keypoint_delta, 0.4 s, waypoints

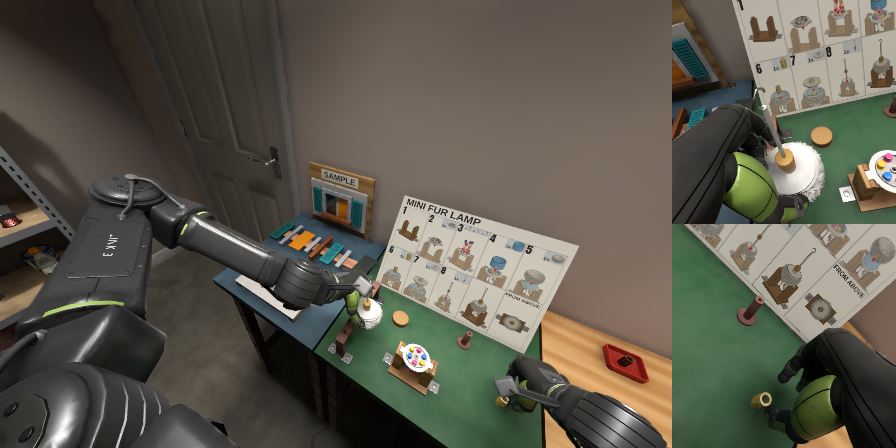R 361 570 175, 0 100 0, 40 0 92, 15, tips 15 26 124, 15 68 126, 7 44 74, -10 40 66, -21 39 60. L 66 481 310, 38 91 -15, -39 1 -92, 32, tips 15 -13 124, 15 -77 125, 6 -44 64, -10 -42 57, -21 -41 52. Base. Camera 634, 0 61 79, 100 0 0

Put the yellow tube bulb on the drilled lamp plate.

R503538502500500498500501498t500500500i499500499m500500500r500500500l500500500 L500500500506500514494500486t500493499i501507499m500500500r499500500l500500500
